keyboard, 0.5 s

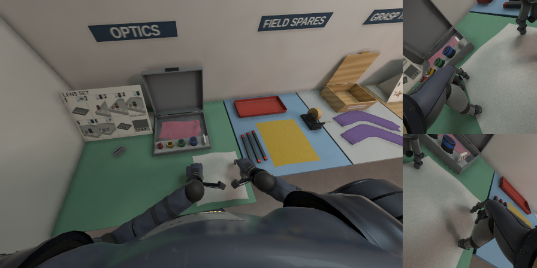R 193 692 218, 0 100 0, -20 0 98, 53, tips 15 0 124, 15 93 125, 6 43 74, -10 40 66, -22 39 59. L -13 693 195, 0 100 0, 3 0 -100, 53, tips 15 0 124, 15 -93 125, 6 -44 74, -10 -40 66, -21 -39 60. Base. Head -9 57. Camera 1508, 0 84 55, 100 0 0

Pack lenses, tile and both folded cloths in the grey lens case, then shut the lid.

R> f4 x15 thumb 0 11 0 index 0 -12 0 L> f3 x14 thumb 0 -10 0 index 0 11 0
